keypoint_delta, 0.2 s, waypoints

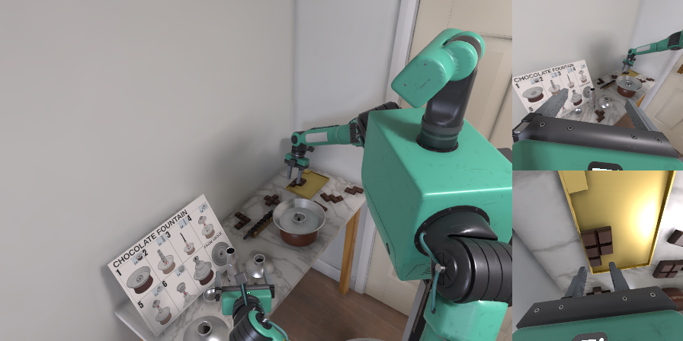R 122 1117 1447, -18 96 -22, 78 0 -63, 43. L -78 774 612, -14 29 95, 99 11 11, 110. Base. Camera 1163, -3 59 81, 100 5 0

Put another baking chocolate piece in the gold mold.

R538481477479498520504496477 L501500500499500500499500500 B500500500
